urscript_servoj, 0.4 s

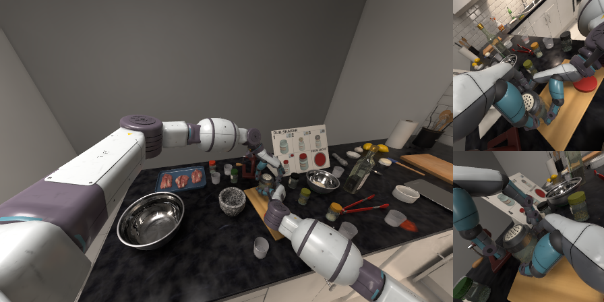R joints 57 27 -73 97 -15 -60 152, 786 60 954, 62 65 -45, 73 -69 0, 65, tips 21 16 153, 29 100 155, 6 102 155. L joints 100 32 -104 76 119 -47 -45, 783 53 1023, -1 1 -100, -24 97 1, 82, tips 22 -6 153, 30 -108 155, 5 -110 155. Torso joints 552. Base. Camera 134 34 1555, 80 31 -51, 37 -93 0
servoj([0.9935, 0.4705, -1.2806, 1.6915, -0.2648, -1.0447, 2.6529]) # right
rq_move(117) # right
set_thumb([0.021, 0.016, 0.153]) # right
set_index([0.029, 0.100, 0.155]) # right
set_middle([0.006, 0.102, 0.155]) # right
servoj([1.7456, 0.5627, -1.8104, 1.3265, 2.0732, -0.8277, -0.7889]) # left
rq_move(79) # left
set_thumb([0.022, -0.006, 0.153]) # left
set_index([0.030, -0.108, 0.155]) # left
set_middle([0.005, -0.110, 0.155]) # left
set_torso([0.552])
set_base([0.000, 0.000, 0.0000])

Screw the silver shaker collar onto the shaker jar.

servoj([0.9953, 0.4696, -1.2809, 1.6948, -0.2679, -1.0521, 2.6501]) # right
rq_move(148) # right
set_thumb([0.024, 0.055, 0.144]) # right
set_index([0.030, 0.074, 0.149]) # right
set_middle([0.007, 0.086, 0.151]) # right
servoj([1.9162, 0.5723, -2.0708, 1.5058, 1.7803, -0.5218, -0.0659]) # left
rq_move(77) # left
set_index([0.029, -0.110, 0.155]) # left
set_middle([0.006, -0.110, 0.154]) # left
